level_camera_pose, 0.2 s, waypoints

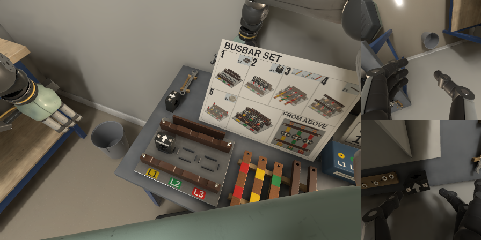R 236 496 593, 4 100 6, -88 0 48, 75, tips 0 -47 145, 23 102 129, 0 46 147, -23 103 129. L -341 415 302, -9 94 32, -74 -28 62, 54, tips 0 37 145, 23 -35 147, 0 -35 147, -23 -35 147. Base. Head -9 56. Camera 591, 0 83 56, 100 0 0
R559624398504600506412500548075t500500500i500500500m500500500r500500500 L415604326491594532426472562054t500500500i500500500m500500500r500500500 B500500500 E500500

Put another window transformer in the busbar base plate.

R559624397502600505414499550076i500499501 E505500
